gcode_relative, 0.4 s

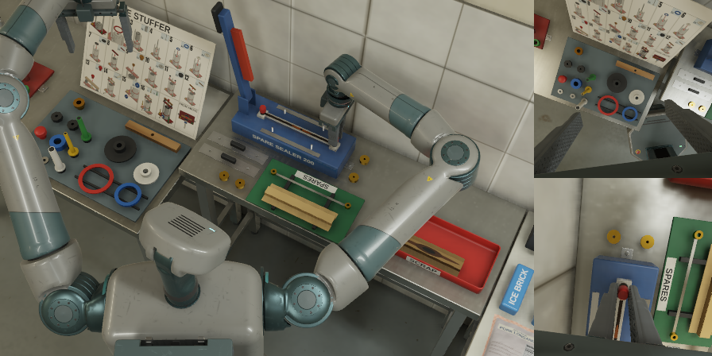R 602 -341 916, 0 0 -100, -87 50 0, 17. L 682 230 1192, 0 0 -100, 0 -100 0, 128. Base. Camera -488 -181 2447, 53 1 -85, 0 -100 -2

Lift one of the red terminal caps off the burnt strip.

T1 G91 G1 X-0.6 Y0.9 Z7.7 A0.0 B0.0 C0.0 S7.9
T2 G91 G1 X-0.1 Y0.1 Z0.0
